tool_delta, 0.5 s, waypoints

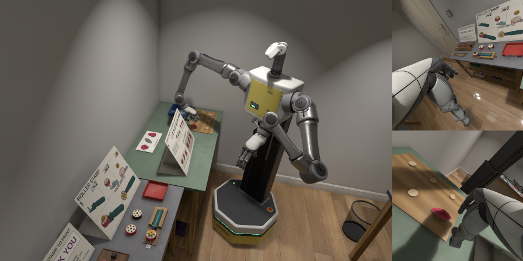R 52 1195 1837, -1 100 0, 100 1 -10, 23, tips 15 23 122, 17 78 124, 7 47 80, -11 43 71. L 324 878 1030, 0 100 0, 72 0 69, 104, tips 9 10 133, 25 -112 135, 6 -113 135, -11 -113 131. Base. Camera 1273, 4 57 82, 100 -8 0

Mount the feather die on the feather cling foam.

R518535529499501473500t500500500i500501500m500500500r500500500 L501500500500500500500 B500500500
